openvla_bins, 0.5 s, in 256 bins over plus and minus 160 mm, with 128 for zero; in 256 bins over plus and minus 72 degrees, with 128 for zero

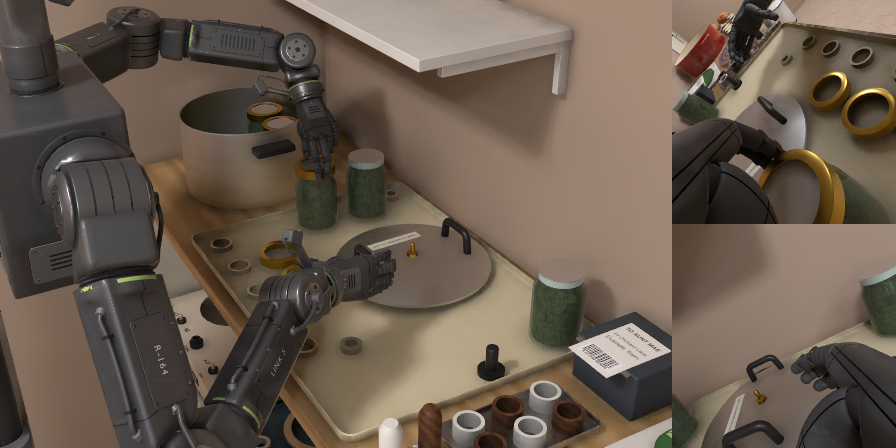R 19 53 1364, -11 -15 98, 99 -8 10, 81, tips 13 -20 98, 17 98 99, 3 99 100, -11 99 97, -24 96 79. L -39 -110 1654, 6 86 51, -35 -46 82, 68, tips 14 -2 105, 20 -82 105, 5 -82 105, -8 -34 48, -18 -34 44. Base. Camera 832, -3 -87 -49

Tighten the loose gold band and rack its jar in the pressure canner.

128 128 128 128 128 128 254 128 128 128 128 128 128 128 128 128 128 128 128 128 128 128 128 116 122 128 135 132 167 128 128 128 128 129 128 128 128 128 128 128 128 128 127 127 128 128 128
